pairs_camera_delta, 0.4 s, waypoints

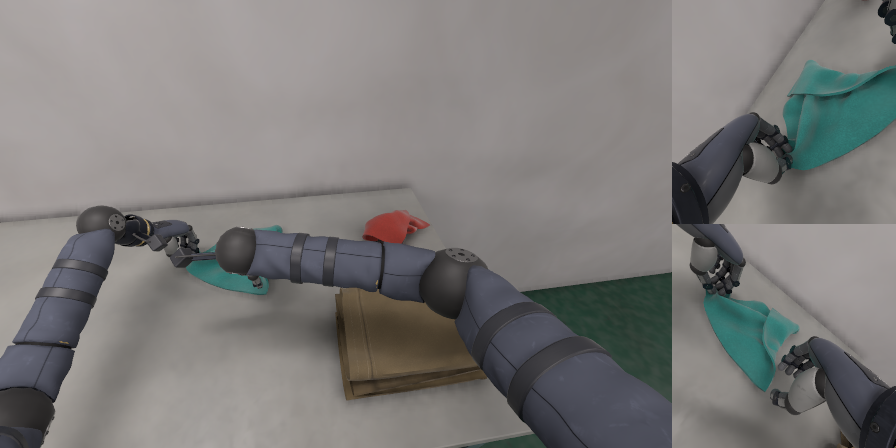R -170 113 649, 0 73 68, -10 -68 72, 30, tips 15 24 124, 21 69 126, 4 70 125, -12 70 122, -27 72 109. L -374 81 738, 1 73 69, -39 64 -67, 2, tips 15 -41 122, 21 -58 124, 4 -57 124, -12 -55 122, -28 -56 109. Base. Head 0 42. Camera 1390, 0 -74 -67

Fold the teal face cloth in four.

R: position x=-28 y=+21 z=+26 rotation rx=+0.3 ry=-1.7 rz=-1.0 grip=-1 thumb thumb_x=+0 thumb_y=+0 thumb_z=+0 index index_x=+0 index_y=+0 index_z=+0 middle middle_x=+0 middle_y=+0 middle_z=+0 ring ring_x=-1 ring_y=+0 ring_z=+0 little little_x=+0 little_y=+0 little_z=+0 | L: position x=+1 y=+1 z=+0 rotation rx=+0.0 ry=+5.6 rz=+5.1 grip=-2 thumb thumb_x=+1 thumb_y=-9 thumb_z=-3 index index_x=+0 index_y=+5 index_z=-2 middle middle_x=+0 middle_y=+1 middle_z=-1 ring ring_x=+0 ring_y=+0 ring_z=+0 little little_x=+0 little_y=+0 little_z=+0 | base forward=+0 left=+0 turn_left=+0.0
